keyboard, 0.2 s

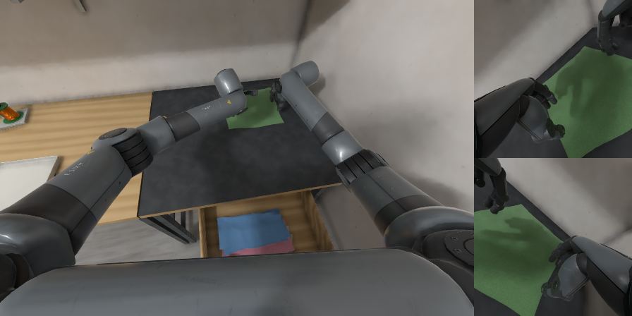R 176 537 631, 0 100 -1, -24 1 97, 45, tips 16 16 124, 26 78 125, 6 78 124, -13 41 67. L -18 537 599, 0 100 0, 7 0 -100, 45, tips 17 -16 123, 26 -78 125, 6 -78 124, -13 -40 66. Base. Head -3 57. Camera 1389, 0 84 54, 100 0 0

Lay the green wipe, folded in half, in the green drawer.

L> x1 B 34 0 0.2
